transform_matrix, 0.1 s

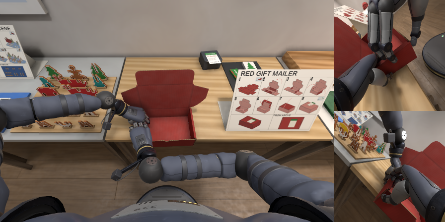R 375 128 878, 40 16 -90, 83 34 44, 53, tips 15 12 124, 21 80 125, 5 81 125, -13 80 122, -27 83 109. L 457 136 819, 0 0 -100, 0 100 0, 3, tips 16 -47 121, 21 -65 124, 4 -65 124, -13 -65 121, -28 -64 109. Base. Head 0 56. Camera 122 0 1449, 57 0 -82, 0 -100 0
right matrix: -0.379 0.832 0.404 0.375 0.925 0.342 0.165 0.128 -0.001 0.436 -0.900 0.878; gripper: 0.053; thumb: 0.015 0.012 0.124; index: 0.021 0.080 0.125; middle: 0.005 0.081 0.125; ring: -0.013 0.080 0.122; little: -0.027 0.083 0.109
left matrix: -1.000 0.000 0.001 0.457 0.000 1.000 0.000 0.136 -0.001 0.000 -1.000 0.819; gripper: 0.003; thumb: 0.016 -0.047 0.121; index: 0.021 -0.065 0.124; middle: 0.004 -0.065 0.124; ring: -0.013 -0.065 0.121; little: -0.028 -0.064 0.109
base: 0.000 0.000 0.000
head: 0.000 0.969

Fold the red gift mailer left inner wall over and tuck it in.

right matrix: -0.375 0.837 0.398 0.376 0.927 0.340 0.159 0.126 -0.002 0.428 -0.904 0.867; gripper: 0.050; thumb: 0.015 0.015 0.124; middle: 0.003 0.080 0.126
left matrix: -1.000 0.000 0.000 0.456 0.000 1.000 -0.001 0.135 0.000 -0.001 -1.000 0.821; gripper: 0.000; thumb: 0.020 -0.074 0.104; index: 0.020 -0.042 0.115; middle: 0.005 -0.056 0.120; ring: -0.012 -0.060 0.120; little: -0.028 -0.064 0.108
